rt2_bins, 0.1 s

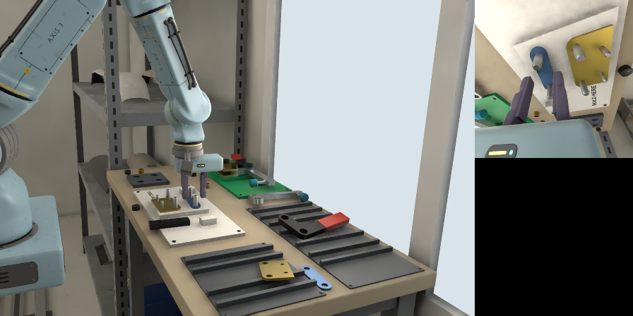R 457 3 35, 0 1 -100, -99 11 0, 30. Base. Camera 160 -897 352, 41 88 -24, 91 -42 3

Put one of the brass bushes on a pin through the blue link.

0 133 136 135 129 129 118 166 128 128 128
